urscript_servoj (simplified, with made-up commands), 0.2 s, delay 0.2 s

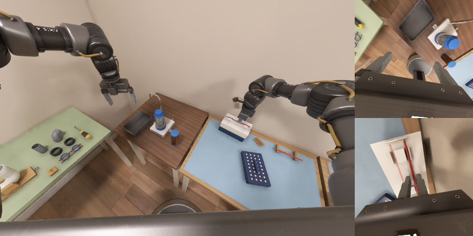R joints 88 39 -113 66 -65 1 68, 618 -436 114, 10 -8 -99, 77 -62 12, 16. L joints 118 23 -128 84 -66 28 148, 601 261 310, 0 0 -100, 0 -100 0, 110. Torso joints 784. Base. Camera 129 -3 714, 66 -2 -75, -4 -100 0
right: servoj([1.5338, 0.6840, -1.9659, 1.1502, -1.1267, 0.0237, 1.1832])
right: rq_move(217)
left: servoj([2.0532, 0.3968, -2.2407, 1.4577, -1.1523, 0.4921, 2.5855])
left: rq_move(0)
set_torso([0.784])
set_base([0.000, 0.000, 0.0000])

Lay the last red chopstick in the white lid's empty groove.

right: servoj([1.5929, 0.8799, -1.9613, 1.2907, -1.1701, 0.0328, 1.0852])
right: rq_move(210)
left: servoj([2.0520, 0.3957, -2.2418, 1.4540, -1.1520, 0.4935, 2.5833])
set_base([0.000, 0.000, 0.0002])
